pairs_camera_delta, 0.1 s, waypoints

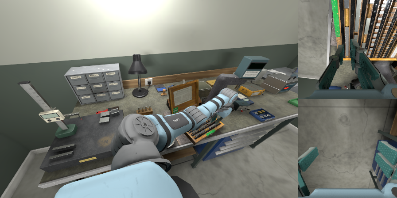R 569 451 164, 0 77 63, -25 -61 75, 120. L 439 144 657, 18 70 69, -46 -55 69, 14. Camera 1529, 0 -77 -63

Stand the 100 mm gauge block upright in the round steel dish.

R: position x=-1 y=+0 z=+0 | L: position x=+0 y=-1 z=+1 rotation rx=+0.3 ry=+0.2 rz=-0.3
